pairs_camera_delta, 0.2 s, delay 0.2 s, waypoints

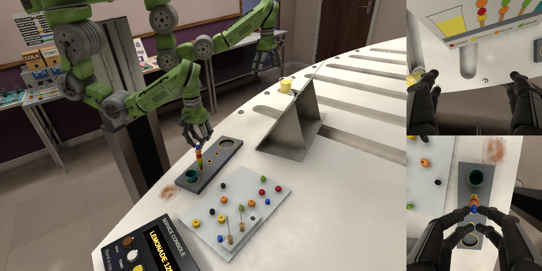R -14 24 843, 14 84 53, -87 -15 47, 11, tips 19 -13 147, 18 13 147, -18 10 145, -18 -8 144. L 304 -317 1103, 14 84 52, -78 42 -47, 126, tips 18 74 147, 18 -74 147, -18 -74 147, -18 74 147. Base. Camera 595, -14 -84 -52

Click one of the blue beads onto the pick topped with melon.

R: position x=-1 y=-2 z=-1 rotation rx=-0.2 ry=-0.6 rz=-0.4 grip=+4 thumb thumb_x=+0 thumb_y=-2 thumb_z=+0 index index_x=+0 index_y=+3 index_z=+0 middle middle_x=+0 middle_y=+3 middle_z=+1 ring ring_x=+0 ring_y=-3 ring_z=+1 | L: position x=+0 y=+0 z=+0 rotation rx=-0.1 ry=-0.4 rz=-0.4 | base forward=+0 left=+0 turn_left=+0.0
